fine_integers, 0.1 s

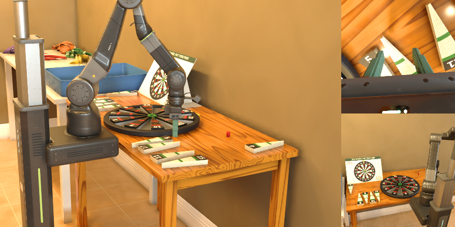R 367 -244 76, 0 1 -100, -50 -87 -1, 54. Base. Camera -553 -1919 700, 45 85 -28, 88 -47 2
36681,-24397,7626,-30248,8024,-23,5395,0,0,0

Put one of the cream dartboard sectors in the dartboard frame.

35521,-29588,7560,-30809,5909,36,5395,4,1,-1
